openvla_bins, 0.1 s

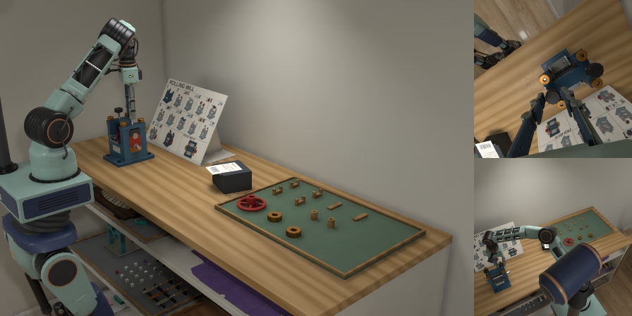R -418 -182 2194, 1 93 36, -38 -33 86, 41. Base. Camera 830, -1 -93 -36

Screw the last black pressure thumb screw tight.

128 128 128 129 92 114 75 128 128 128
